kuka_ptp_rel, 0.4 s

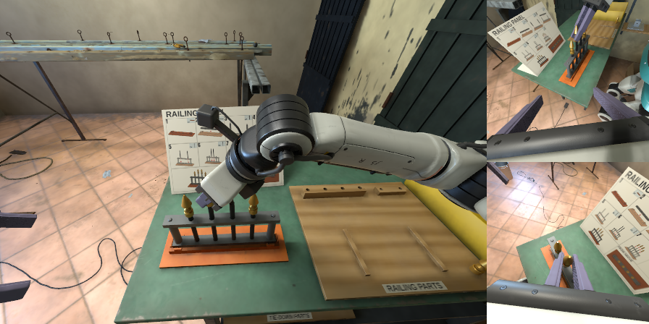R joints 84 22 -74 116 -110 76 -143, 430 76 210, 32 48 -82, 83 -55 0, 21. L joints 99 123 -85 130 126 -71 -47, 303 351 231, 42 -56 -71, -80 -61 0, 128. Torso joints 346. Base. Camera 156 -1 527, 78 -1 -63, -1 -100 0

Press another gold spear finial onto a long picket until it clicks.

R: PTP_REL {A1 -0.01, A2 -0.05, A3 -0.03, A4 -0.06, A5 -0.04, A6 -0.02, A7 -0.01}
R: GRIP(36.2)
L: PTP_REL {A1 0.00, A2 0.03, A3 -0.07, A4 -0.02, A5 -0.01, A6 0.02, A7 -0.07}
